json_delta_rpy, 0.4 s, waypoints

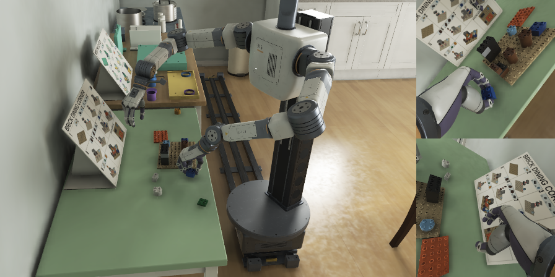R 615 -251 113, 0 0 -100, 88 48 0, 53, tips 15 13 124, 24 81 125, 6 81 125, -10 40 66, -22 39 59. L 546 88 34, 0 0 -100, -67 74 0, 26, tips 15 -25 124, 24 -65 126, 7 -67 125, -9 -40 59, -21 -40 53. Base. Camera 1144 1085 918, -47 -70 -53, -84 55 3

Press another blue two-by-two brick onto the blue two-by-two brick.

{"right": {"position": {"x": -0.3, "y": 0.1, "z": 0.2}, "thumb": {"thumb_x": 0.0, "thumb_y": -0.3, "thumb_z": 0.0}, "index": {"index_x": 0.0, "index_y": -0.5, "index_z": 0.0}, "middle": {"middle_x": 0.1, "middle_y": 0.6, "middle_z": -0.1}, "ring": {"ring_x": 0.0, "ring_y": -0.1, "ring_z": 0.0}, "little": {"little_x": 0.2, "little_y": 0.1, "little_z": -0.1}}, "left": {"position": {"x": -20.5, "y": -48.9, "z": 60.9}, "rotation": {"roll": 0.1, "pitch": 0.1, "yaw": 7.8}, "grip": 0.12, "thumb": {"thumb_x": 3.4, "thumb_y": -25.0, "thumb_z": -8.0}, "index": {"index_x": -2.1, "index_y": 13.7, "index_z": -4.2}, "middle": {"middle_x": -1.1, "middle_y": 11.0, "middle_z": -4.0}, "ring": {"ring_x": -0.5, "ring_y": -1.4, "ring_z": -2.1}, "little": {"little_x": 0.0, "little_y": -1.1, "little_z": -1.8}}, "base": {"forward": -0.1, "left": 0.0, "turn_left": 0.0}}
